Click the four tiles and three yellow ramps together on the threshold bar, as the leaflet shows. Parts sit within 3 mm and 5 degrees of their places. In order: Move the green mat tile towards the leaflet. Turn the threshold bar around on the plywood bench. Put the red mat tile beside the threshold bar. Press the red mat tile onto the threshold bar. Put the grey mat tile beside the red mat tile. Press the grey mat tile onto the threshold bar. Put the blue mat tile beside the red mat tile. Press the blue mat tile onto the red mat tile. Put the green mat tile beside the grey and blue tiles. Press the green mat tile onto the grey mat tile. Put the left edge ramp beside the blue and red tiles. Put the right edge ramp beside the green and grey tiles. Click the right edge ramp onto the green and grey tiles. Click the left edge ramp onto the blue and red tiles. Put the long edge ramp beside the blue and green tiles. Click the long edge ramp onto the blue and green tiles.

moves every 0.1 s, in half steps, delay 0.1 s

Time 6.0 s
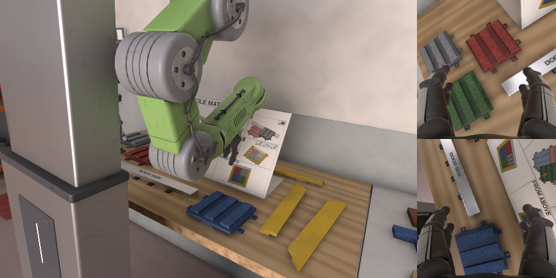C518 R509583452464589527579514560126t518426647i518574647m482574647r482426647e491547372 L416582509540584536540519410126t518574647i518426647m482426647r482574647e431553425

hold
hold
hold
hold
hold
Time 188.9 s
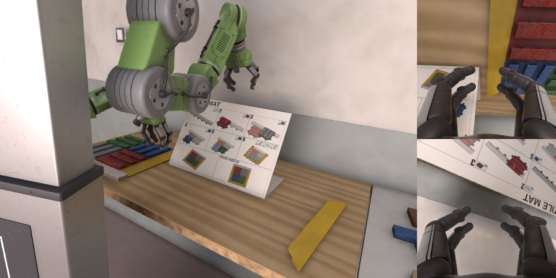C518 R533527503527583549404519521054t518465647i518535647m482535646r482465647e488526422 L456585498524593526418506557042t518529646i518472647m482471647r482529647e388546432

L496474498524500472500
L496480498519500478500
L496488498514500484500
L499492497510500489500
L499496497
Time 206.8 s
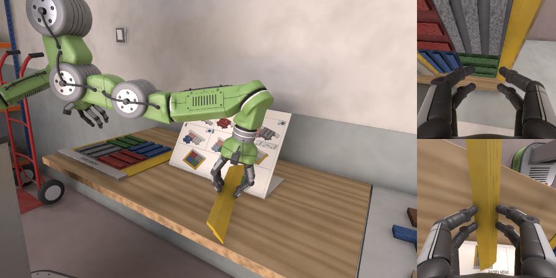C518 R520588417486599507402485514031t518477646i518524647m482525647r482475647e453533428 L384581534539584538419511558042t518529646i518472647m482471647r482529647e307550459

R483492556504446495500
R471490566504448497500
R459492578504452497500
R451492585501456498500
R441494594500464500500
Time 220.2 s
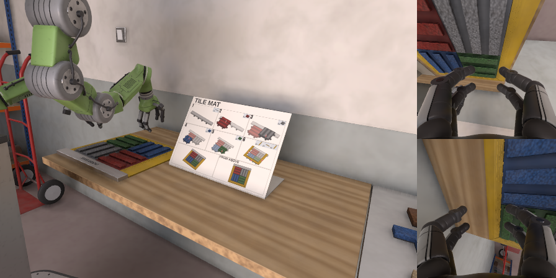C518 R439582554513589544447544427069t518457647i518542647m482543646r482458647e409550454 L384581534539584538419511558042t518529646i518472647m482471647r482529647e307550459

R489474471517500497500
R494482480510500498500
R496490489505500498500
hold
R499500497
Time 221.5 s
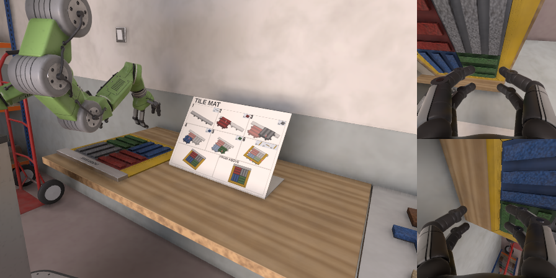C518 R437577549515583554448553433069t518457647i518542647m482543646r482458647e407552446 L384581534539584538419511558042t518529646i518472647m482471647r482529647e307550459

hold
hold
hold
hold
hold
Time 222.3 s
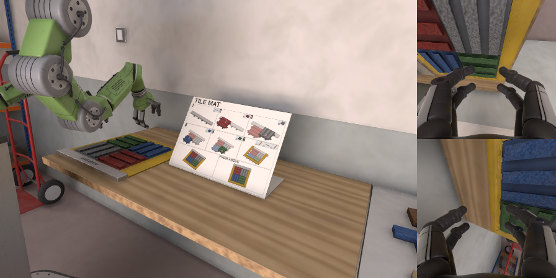C518 R437577549515583554448553433069t518457647i518542647m482543646r482458647e407552446 L384581534539584538419511558042t518529646i518472647m482471647r482529647e307550459

done
